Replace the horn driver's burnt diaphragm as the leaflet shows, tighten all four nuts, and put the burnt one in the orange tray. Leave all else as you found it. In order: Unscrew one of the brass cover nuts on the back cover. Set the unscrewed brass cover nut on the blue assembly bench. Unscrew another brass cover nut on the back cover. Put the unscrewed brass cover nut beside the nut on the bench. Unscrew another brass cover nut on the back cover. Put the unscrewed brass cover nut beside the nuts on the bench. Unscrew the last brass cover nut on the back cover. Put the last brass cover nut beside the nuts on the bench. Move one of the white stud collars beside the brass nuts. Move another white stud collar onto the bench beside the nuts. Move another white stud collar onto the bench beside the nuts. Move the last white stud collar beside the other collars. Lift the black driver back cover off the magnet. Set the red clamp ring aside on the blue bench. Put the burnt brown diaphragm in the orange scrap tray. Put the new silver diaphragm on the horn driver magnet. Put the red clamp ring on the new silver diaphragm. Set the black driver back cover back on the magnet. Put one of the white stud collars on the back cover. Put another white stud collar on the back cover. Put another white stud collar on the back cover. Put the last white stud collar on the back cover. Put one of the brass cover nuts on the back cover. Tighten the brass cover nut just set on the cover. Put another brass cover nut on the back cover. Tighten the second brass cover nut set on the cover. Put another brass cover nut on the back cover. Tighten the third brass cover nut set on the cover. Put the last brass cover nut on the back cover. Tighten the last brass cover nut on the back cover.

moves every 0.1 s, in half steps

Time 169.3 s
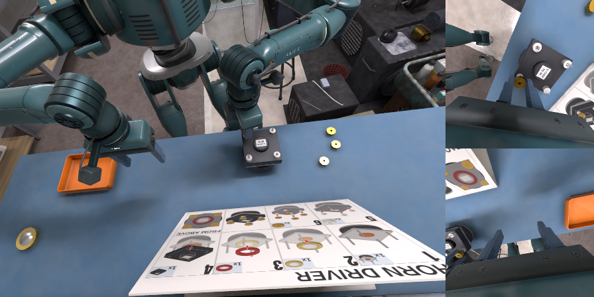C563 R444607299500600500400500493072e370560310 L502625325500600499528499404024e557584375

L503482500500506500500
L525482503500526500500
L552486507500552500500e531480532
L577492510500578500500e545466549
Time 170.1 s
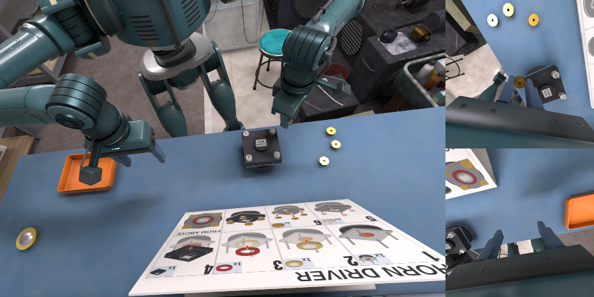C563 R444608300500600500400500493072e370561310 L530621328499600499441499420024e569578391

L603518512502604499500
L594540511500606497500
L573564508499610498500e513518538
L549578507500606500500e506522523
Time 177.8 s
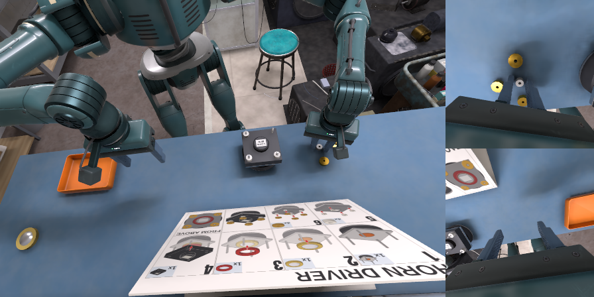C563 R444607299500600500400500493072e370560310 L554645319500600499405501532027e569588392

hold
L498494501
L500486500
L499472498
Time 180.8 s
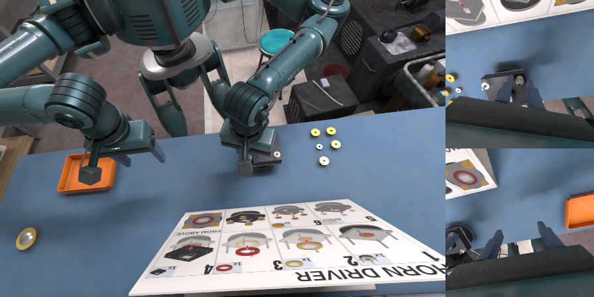C563 R444607299500600500400500493072e370560310 L503629307500600499405500532027e548581367

L500508500
L500504500
hold
hold
hold
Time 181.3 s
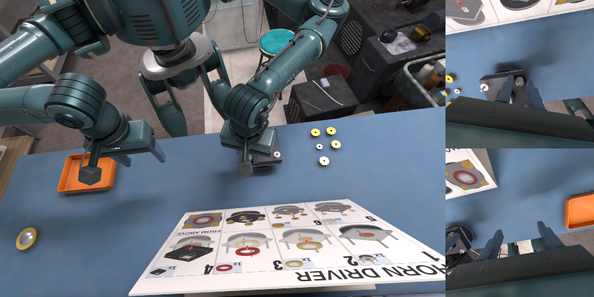C563 R444607299500600500400500493072e370560310 L503629307500600499405500532027e548581367

L500500500501500502482
hold
hold
hold
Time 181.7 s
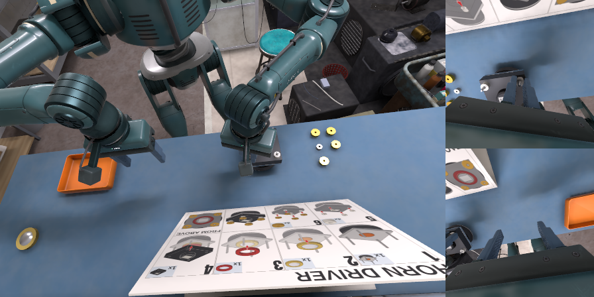C563 R444607299500600500400500493072e370560310 L503629307499600500405500532014e548581367

hold
hold
L500500500500500500495
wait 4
L500492500
L500484500
L500472500
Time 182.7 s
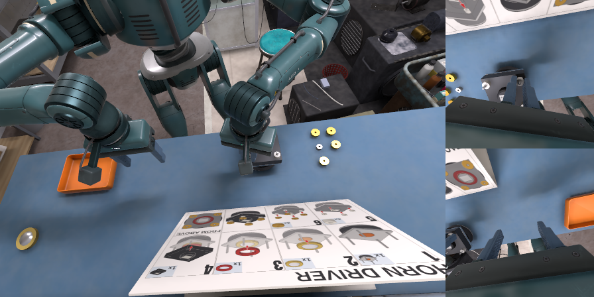C563 R444607299500600500400500493072e370560310 L503627307499600499405500532014e548581367

L504466499
L528470500
L560480501
L591490501500500500500
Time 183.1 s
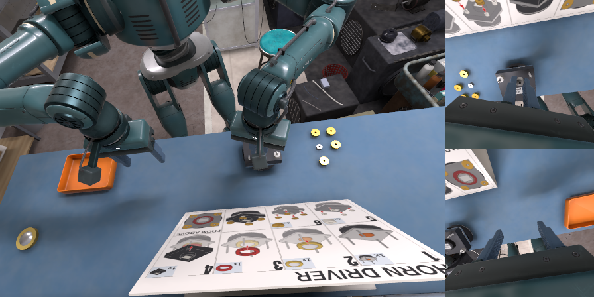C563 R444607299500600500400500493072e370560310 L512621307499600499405500532014e551578368

L612498502
L618514502e541498541
L612532502
L588556501
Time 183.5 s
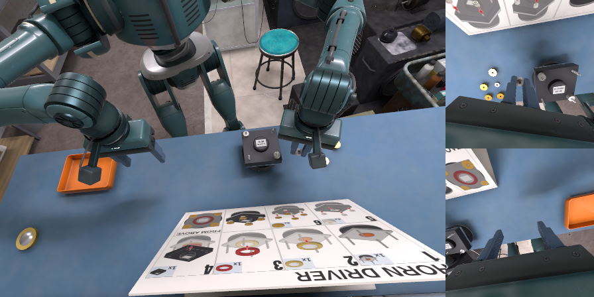C563 R444607300500600500400500493072e370560310 L536626307499600499405499532014e560578377

L562578501
L534578501
L516566500
L503548500
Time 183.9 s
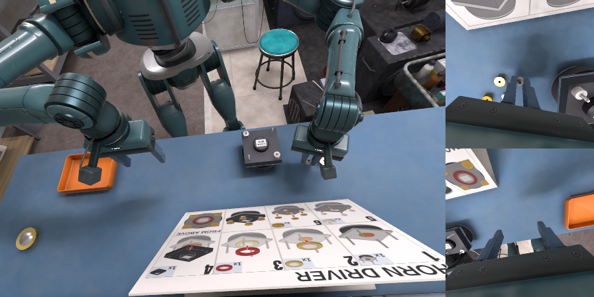C563 R444607299500600500400500493072e370560310 L543641307500600500405500532014e561585380

L500534500
L500520500
L498510501
hold
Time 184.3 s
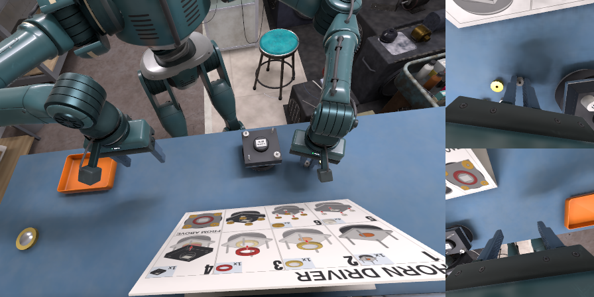C563 R444607299500600500400500493072e370560310 L543645307500600499405500532014e561588380

L500502500
hold
hold
L500502500500500500513
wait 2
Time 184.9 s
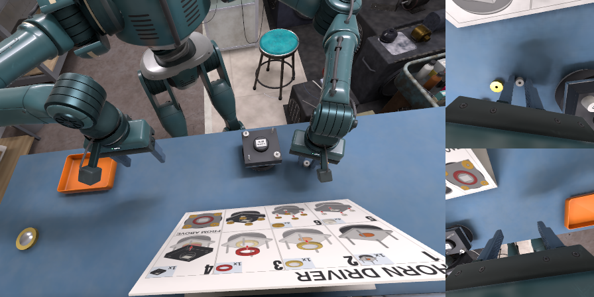C563 R444607299500600500400500493072e370560310 L543645307500600499405500532023e561588380

hold
L500494500
L500486500
L500470500
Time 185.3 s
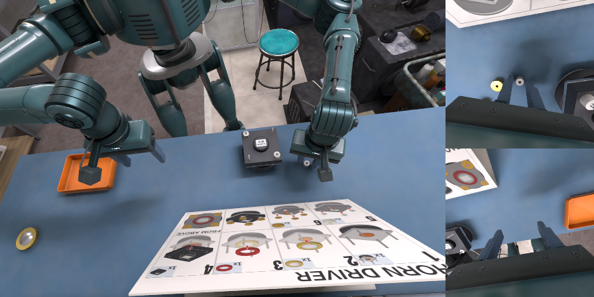C563 R444607299500600500400500493072e370560310 L543644307500600499405500532027e561587380

L500454500
L494438499e503466495
L484424500
L467422501
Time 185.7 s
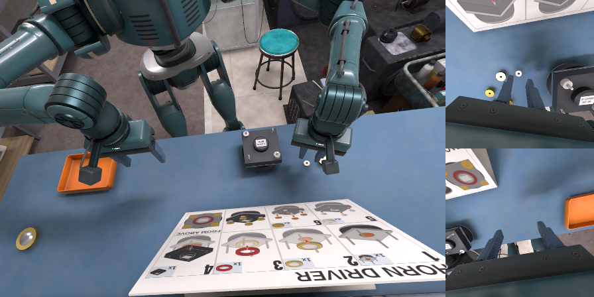C563 R444607299500600500400500493072e370560310 L542633307500600499405500532027e562581379

L444438501
L430460500
L429480501
L439494501
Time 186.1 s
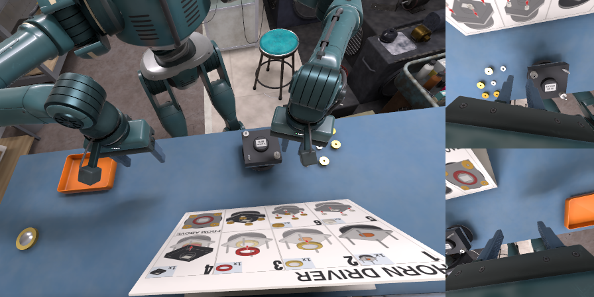C563 R444607299500600500400500493072e370560310 L528621307500600499405500532027e558578375

L457500501
L474504500
L487504500
hold
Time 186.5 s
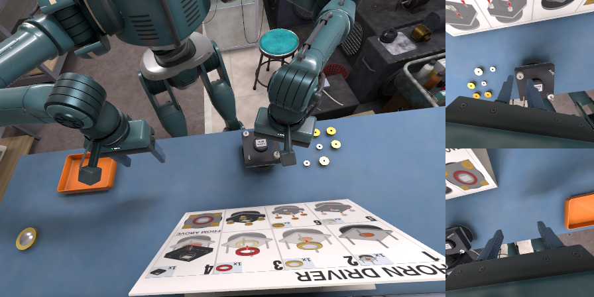C563 R444607299500600500400500493072e370560310 L521622307500600499405500532027e556578373

L500502500
hold
hold
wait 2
L500516500
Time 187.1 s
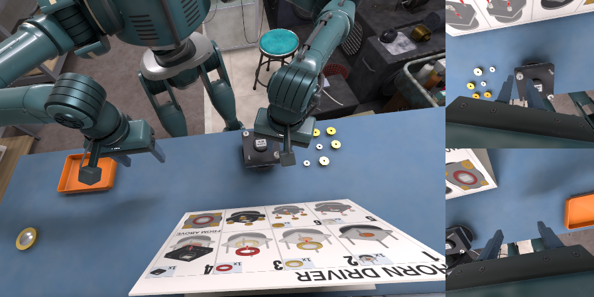C563 R444607299500600500400500493072e370560310 L521622307500600499405500532027e556578373

L501532502e503508503
L501534502
L500524500
L500516500
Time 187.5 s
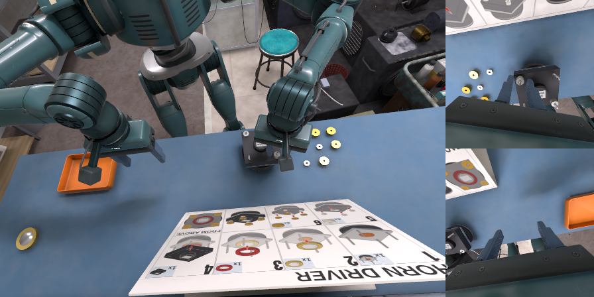C563 R444607299500600500400500493072e370560310 L521629308500600499405500532027e557581374

L500510500
hold
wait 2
L500500500500500500482
hold
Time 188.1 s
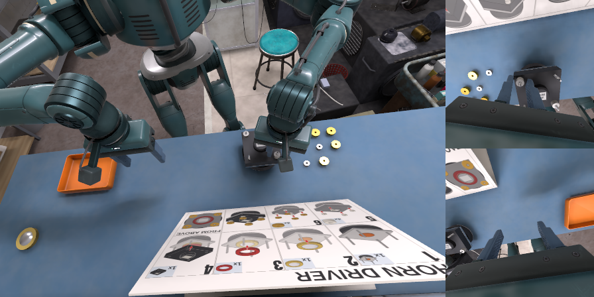C563 R444607299500600500400500493072e370560310 L522629308500600499405500532025e557581374

hold
hold
hold
hold
L500500500500500500495
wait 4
L500492500
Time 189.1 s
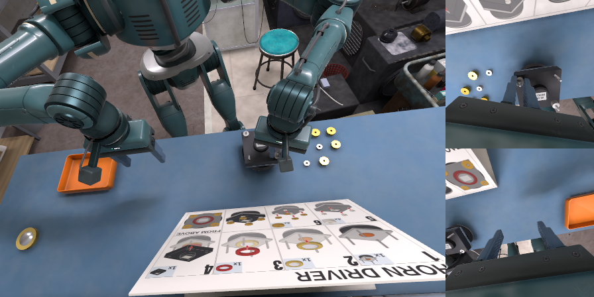C563 R444607299500600500400500493072e370560310 L522629308500600499405500532014e557581374

L500482500
L499472498
L501466502
L517470517
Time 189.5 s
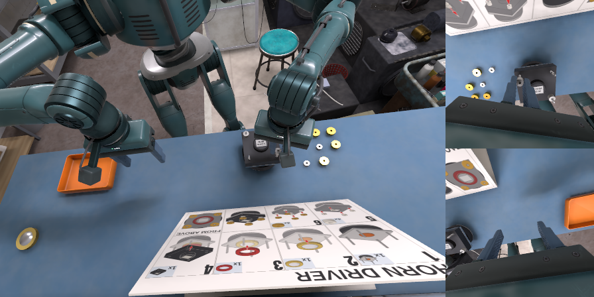C563 R444607299500600500400500493072e370560310 L522623308500600499405500532014e557579374

L536480538
L552492558
L562500571
L560518567
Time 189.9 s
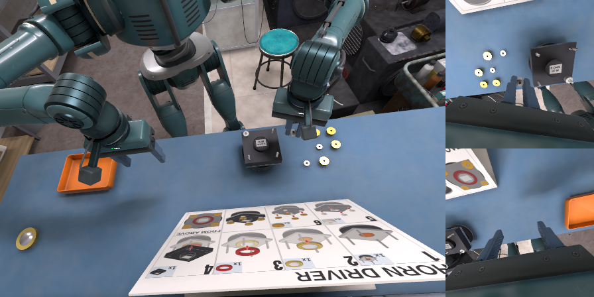C563 R444607300500600500400500493072e370560310 L534622321500600499405500532014e566579385

L552536558e537512568
L538560541e524518552
L525574528e513524536
L513574516
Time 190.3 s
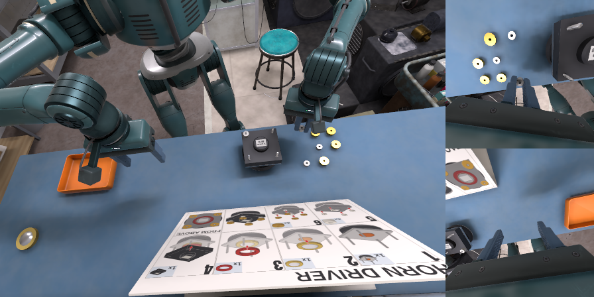C563 R444607299500600500400500493072e370560310 L541635329500600499405500532014e572583397

L505562506
L504546502
L501532502
L500520500
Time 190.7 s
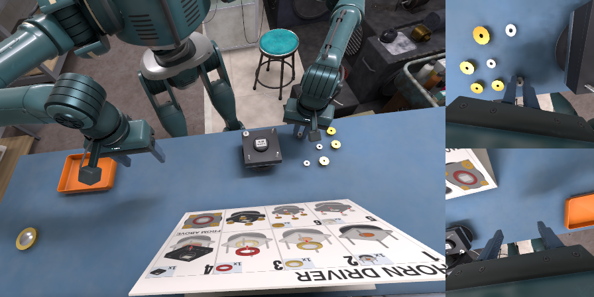C563 R444607299500600500400500493072e370560310 L542645329500600499405500532014e572587398

L499510498
hold
hold
L500500500500500500513
hold
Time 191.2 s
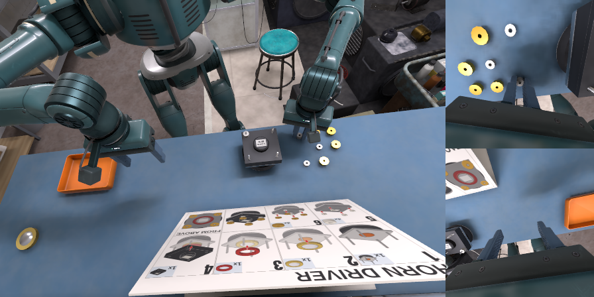C563 R444607299500600500400500493072e370560310 L542645329500600499405500532017e572588398

hold
hold
L500498500
L500490500
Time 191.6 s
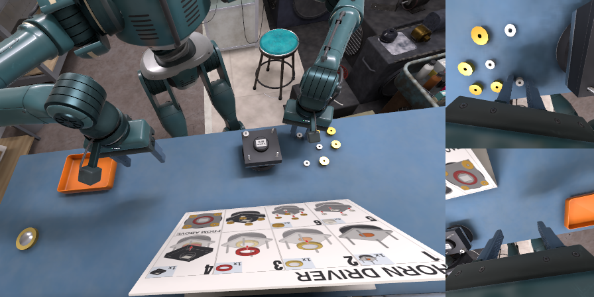C563 R444607299500600500400500493072e370560310 L542645329500600499405500532027e572588398

L500480500
L500462500
L497442500
L487424497
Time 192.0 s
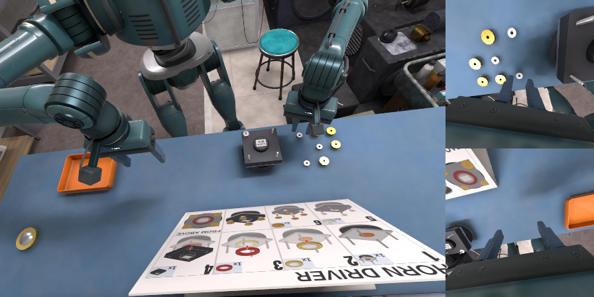C563 R444607299500600500400500493072e370560310 L541637329500600499405500532027e572585398

L471418495
L444432491e488470466
L419450489e478478451
L398474485e467486437
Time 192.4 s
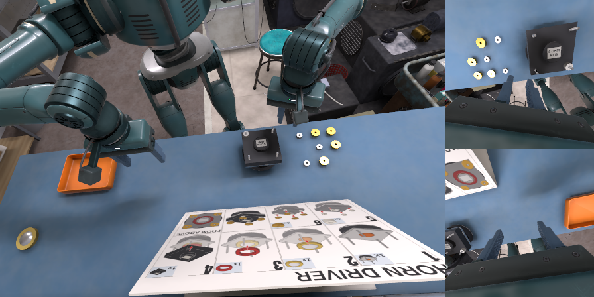C563 R444607300500600500400500493072e370560310 L527622327500600499405500532027e569579391

L388492485
L396500486
L416502488
L440502492
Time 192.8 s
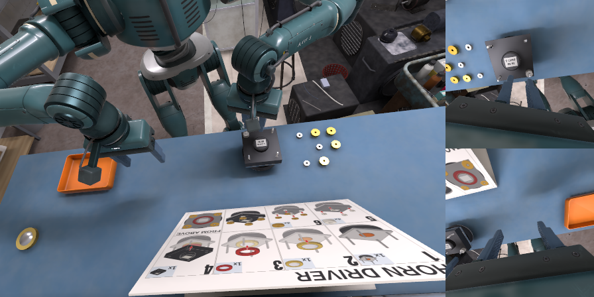C563 R444607299500600500400500493072e370561310 L507621325500600499405500532027e560579378

L462504495
L480504498
L492502499
hold
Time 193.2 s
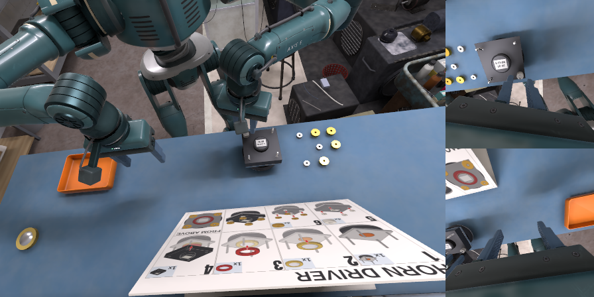C563 R444607300500600500400500493072e370561310 L503622324500600499405500532027e557579374

hold
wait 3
L500518500
L500532500
L500532500
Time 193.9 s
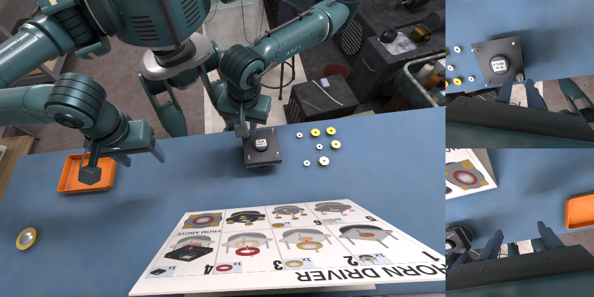C563 R444607299500600500400500493072e370561310 L502625324500600499405500532027e557581375

L500524500
L500516500
L500510500
hold
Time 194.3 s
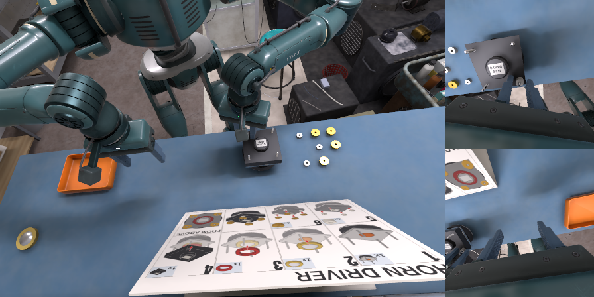C563 R444607299500600500400500493072e370561310 L502629324500600499405500532027e557583375

hold
hold
L500500500500500500482
hold
hold
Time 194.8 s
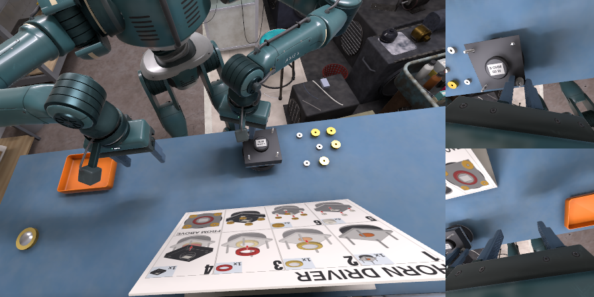C563 R444607299500600500400500493072e370561310 L502629324500600499405500532017e557583375

hold
hold
hold
L500500500500500500495
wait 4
L500492500
L500484500
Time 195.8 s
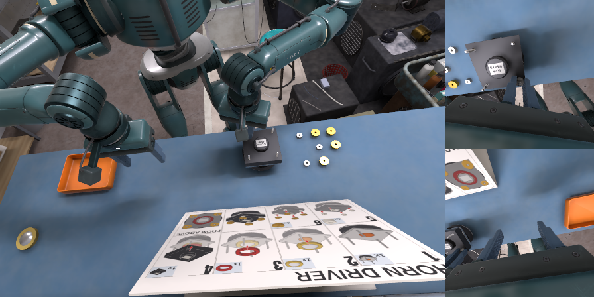C563 R444607299500600500400500493072e370561310 L503628324500600499405500532014e557583375

L500472500
L504464499
L529470495
L559482491
